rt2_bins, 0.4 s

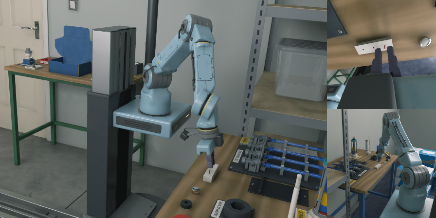R 446 -457 53, 21 0 -98, 0 -100 -1, 12. Base. Camera 639 -1493 566, -32 89 -31, 93 36 7

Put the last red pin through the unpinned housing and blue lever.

0 128 128 123 128 128 128 211 128 128 128
